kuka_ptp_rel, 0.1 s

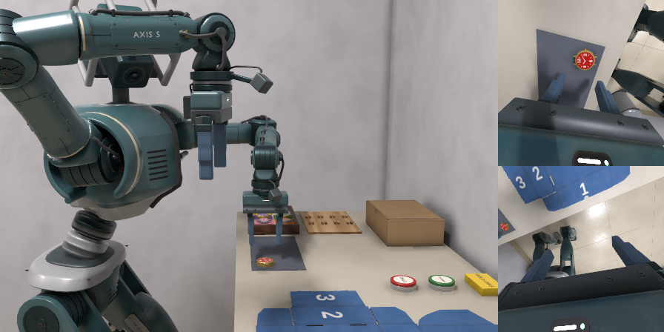R joints 7 126 18 118 134 -93 32, 306 -326 1114, 0 0 -100, 0 -100 0, 110. L joints 90 34 -97 121 86 -84 4, 353 93 858, -1 1 -100, -99 -14 1, 56. Torso joints 328. Base. Camera 463 -1136 1246, -12 98 -16, 99 12 -1

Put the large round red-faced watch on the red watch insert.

L: PTP_REL {A1 -0.62, A2 -1.53, A3 -0.27, A4 -1.15, A5 -0.62, A6 0.32, A7 0.46}
